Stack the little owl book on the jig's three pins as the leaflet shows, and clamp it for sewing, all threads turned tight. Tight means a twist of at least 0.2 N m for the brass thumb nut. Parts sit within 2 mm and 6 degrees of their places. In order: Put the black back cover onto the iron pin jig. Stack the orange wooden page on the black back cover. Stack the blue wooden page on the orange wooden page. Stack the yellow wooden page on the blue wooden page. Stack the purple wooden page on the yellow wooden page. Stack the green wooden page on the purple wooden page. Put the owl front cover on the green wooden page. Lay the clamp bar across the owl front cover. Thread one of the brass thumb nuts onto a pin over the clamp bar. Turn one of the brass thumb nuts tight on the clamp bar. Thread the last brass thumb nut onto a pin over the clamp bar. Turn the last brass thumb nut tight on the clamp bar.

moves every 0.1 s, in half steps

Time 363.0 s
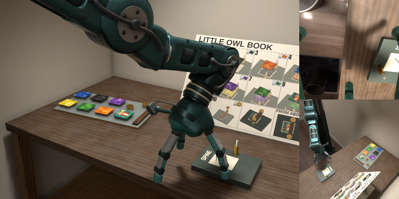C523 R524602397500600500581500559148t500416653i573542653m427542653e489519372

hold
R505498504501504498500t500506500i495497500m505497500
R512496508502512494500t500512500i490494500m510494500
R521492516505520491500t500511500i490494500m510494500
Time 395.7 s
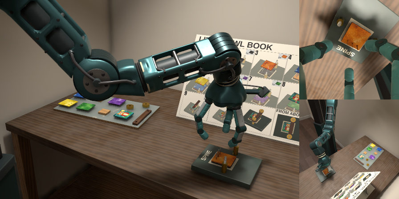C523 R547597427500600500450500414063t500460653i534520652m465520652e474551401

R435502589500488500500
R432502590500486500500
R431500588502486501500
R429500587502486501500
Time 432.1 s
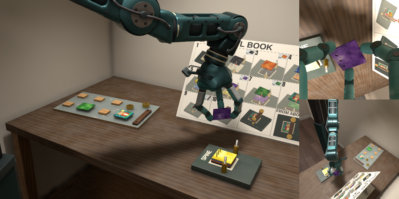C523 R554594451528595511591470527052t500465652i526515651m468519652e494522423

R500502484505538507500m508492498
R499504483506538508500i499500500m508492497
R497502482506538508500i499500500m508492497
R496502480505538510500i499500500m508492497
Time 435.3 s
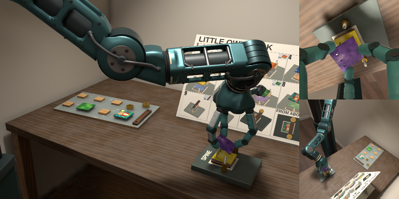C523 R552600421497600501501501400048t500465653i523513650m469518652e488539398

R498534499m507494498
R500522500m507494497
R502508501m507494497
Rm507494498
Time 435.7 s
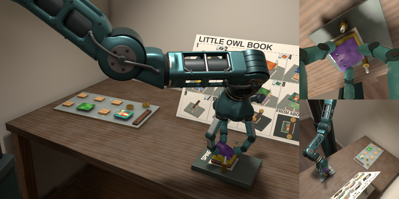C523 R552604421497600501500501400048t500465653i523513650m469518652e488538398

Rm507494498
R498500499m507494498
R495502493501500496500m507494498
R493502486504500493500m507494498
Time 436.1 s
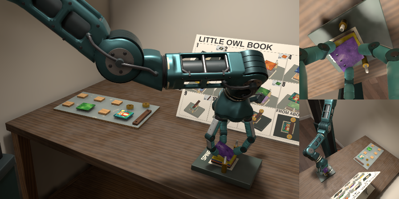C523 R552604420498600502500502400048t500465653i523513650m470518652e487540397

R494500489502500494500m507494498
Rm506494498
Rm506494498
Rm506494498
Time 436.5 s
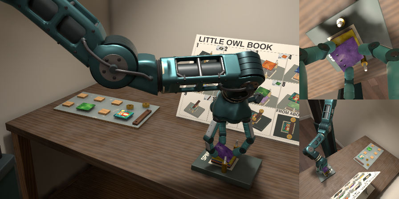C523 R551604419501600503500503400048t500465653i523513650m470517652e485542396

Rm506494498
R502500501496496502500m506494498
R503498503495494503500m507494498
R503496505493494505500m507494498
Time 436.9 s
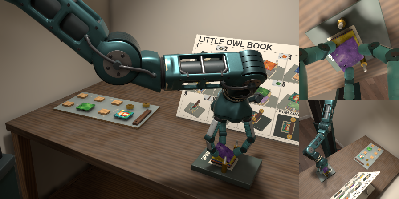C523 R552604419499600500503500400047t500465652i523513650m470517652e486541397

R505496504495496503500m506494498
Rm506494498
Rm506494498
Rm506494498
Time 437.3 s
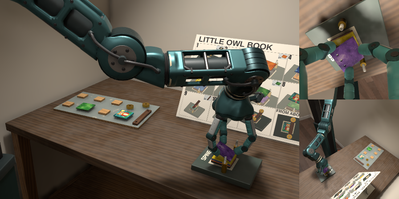C523 R552604420498600498504498400047t500465652i523513650m470517652e488538398

Rm506494498
R499500502498498499500m506494498
R500500503497500495500m506494498
R497498503495500488500m506494498
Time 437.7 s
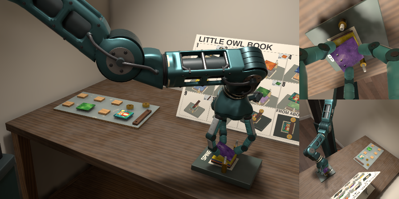C523 R552604420500600497505497400047t500465652i523513650m470517652e487539398

R495496503492502482500m506494498
R493496505490502481500m506494498
R496496505490502481500m506494498
R497498503492500482500m506494498
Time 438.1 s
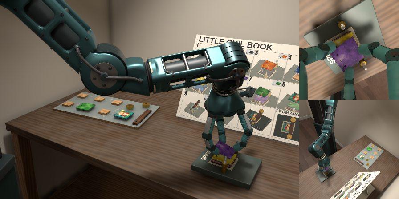C523 R551603421515598491502490401047t500465652i523513650m470517652e479547400

R497498503492500482500m506494498
R497498503492500482500m506494498
R496498505492502479500m506494498
R496498505490502481500m506494498
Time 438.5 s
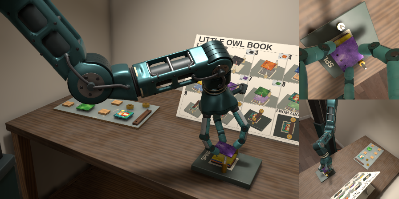C523 R551603421528595485500484401047t500465652i523513650m470517652e472553401

R496498505493500483500m506494498
R497498503495500488500m506494498
R499500502497500492500m506494498
R500500500m506494498
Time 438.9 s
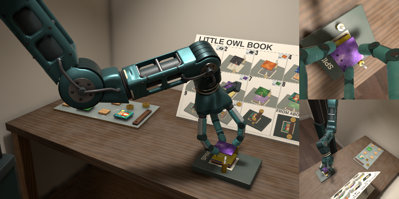C523 R551602422535592482499481402047t500465652i523513650m470517652e467556402

Rm506494498
Rm506494498
Rm506494498
R500500500497500495500m506494498
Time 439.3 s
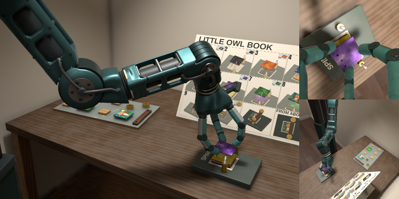C523 R551602421535592481499481402047t500465652i523513650m470517652e467556402

R499500502495500490500m506494498
R499504502495498493500m506494498
R500504500m506494498
R500504500m506494498
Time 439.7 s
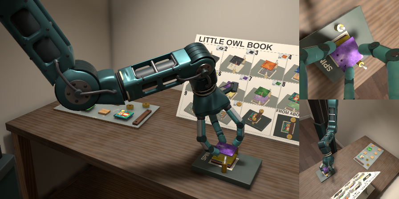C523 R551603422539590479499478402047t500465652i523513650m470517652e465557402

R500504500m506494498
Rm506494498
R500504500m506494498
R500504500m506494498
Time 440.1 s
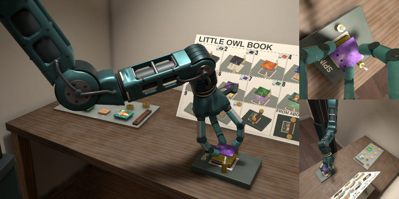C523 R551604422539590479499478402047t500465652i523513650m470517652e465557402

R500504500m506494498
R500508500m506494498
R499510502m506494498
R499512502m506494498
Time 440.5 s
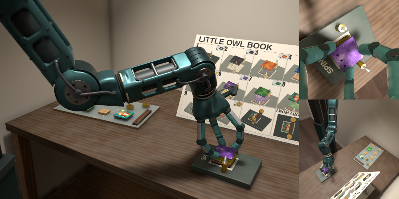C523 R551605422539590479499478402047t500465652i523513650m470517652e464557402

R500510500m506494498
R498512499m506494498
R500500500m505494498
Rm505494499
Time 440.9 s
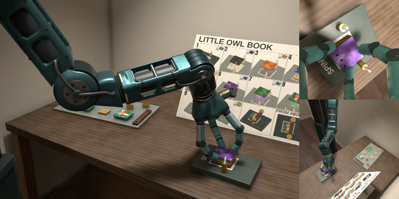C523 R551606422539590479499478402047t500465653i523513650m470517652e464557402

Rm505494499
Rm505494498
Rt500507498m505494498
Rm505494498
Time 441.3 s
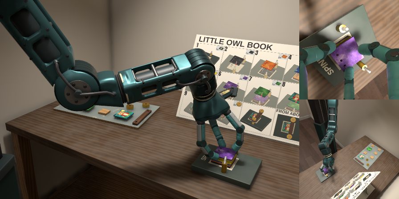C523 R551606422539590479499478402047t500465652i523513650m470517652e464557402

Rt500506498m505494498
Rm506493498
R498502499m506493498
R498506499m506493498
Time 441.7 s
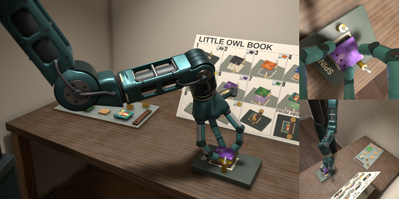C523 R551606422539590479499478402048t500465652i523513650m469518652e464557402

R498508499m506493498
R500508500m506493498
Rm506493498
Rm507493498
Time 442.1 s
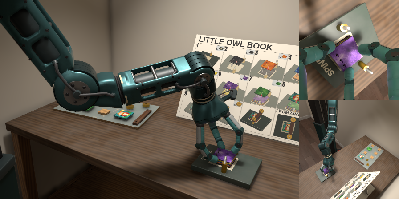C523 R551608421539590479499478402049t500464652i523513650m468518652e464557402

R500500500m507493498
Rm507493498
Rm507493498
Rt500503499m503497499
Rt500499500m500500501
Ri501501500m499500500
Rt500499500i502501500m499501500
Rt500498500i503502500m498501499
Rt500497500i503502500m497502500
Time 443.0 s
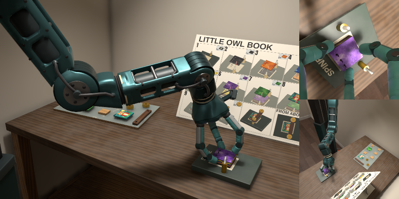C523 R551608421539590479499478402053t500462652i524514650m466519653e464557402

Rt500496500i503502500m497502500
Rt500498500i507504501m499501500
Ri507504502
Ri506504502
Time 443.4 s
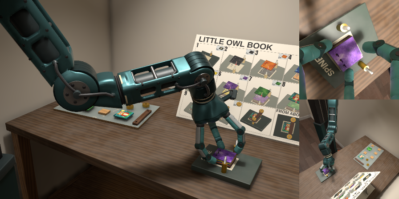C523 R551608421539590479499478402062t500459652i531518651m464521653e464557402

R500484500i504502501m501500500
R500460500
R488446514
R470446535502502501500
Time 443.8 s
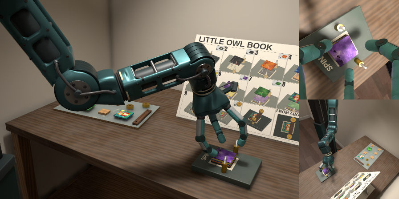C523 R550601422539590480499478402065t500459652i535520652m464521653e464557402

R447464557503502508500
R431486573508502515500
R422504580511502521500
R422506580513502525500
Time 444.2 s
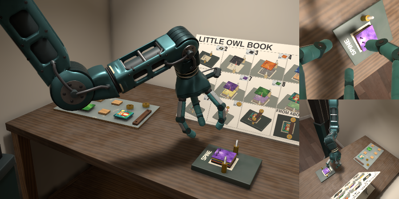C523 R537597436531594484499483401065t500459652i535520652m464521653e460559406

R422504580515502526500
R420502576515500529500
R417500576515500529500
R416498575515498526500
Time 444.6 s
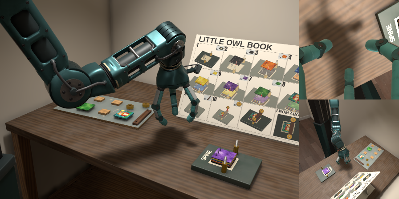C523 R520597452512599493501493400065t500459652i535520652m464521653e457559410

R414500574513498522500
R413500572510496516500
R410500573506494508500
R407500570503494503500
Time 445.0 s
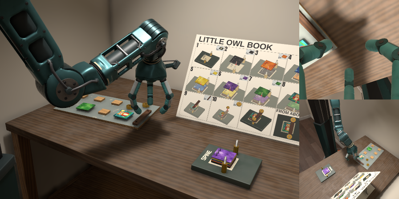C523 R501597468501600500504500400065t500459652i535520652m464521653e451561413

R407500567502494501500
R407500567502494501500
R407500567502492501500
R407500564500492500500
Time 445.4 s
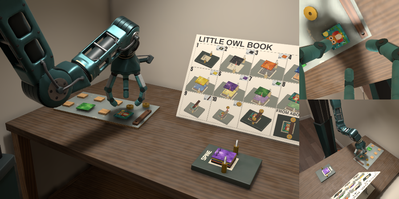C523 R481598482500600500509500400065t500459652i535520652m464521653e443562416

R404500562500494500500
R402500560502494501500
R402504560502494501500
R405510557
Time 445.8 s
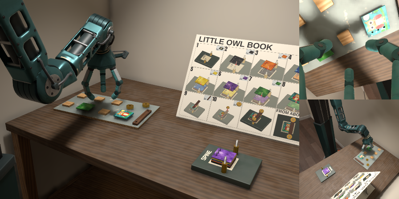C523 R461598494500600500513500401065t500459652i535520652m464521653e437562420

R417522550500496500500
R432534539
R454538526502498501500
R474538515
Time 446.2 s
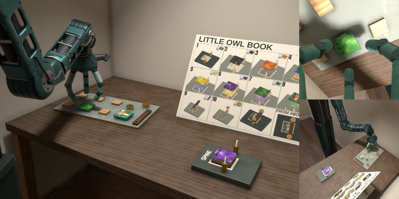C523 R446604503501600499515499401065t500459652i535520652m464521653e432562423

R490528505
hold
hold
hold
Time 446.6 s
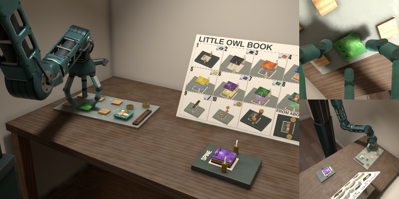C523 R445607503500600500515500401065t500459652i535520652m464521653e432562423

R500502500i501501500
R500514500
R501526498
R501530498500498500500
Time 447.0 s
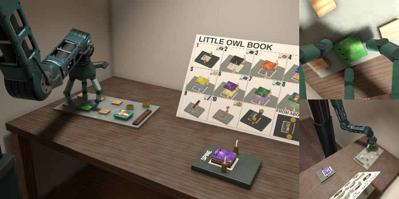C523 R445610503500600500515500401065t500459652i536521652m464521653e432562423

R500526500
R500516500
hold
hold
Rt500503500i498499500m502499500
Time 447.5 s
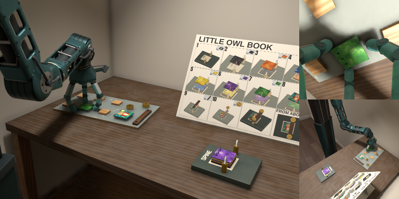C523 R445614503500600500516500401066t500459652i536521652m464521652e432562422

Rt500508500i493496500m507496500
Rt500512500i490494500m510494500
Rt500501500i499499500m502499500
Rt500503498i497498498m505497498
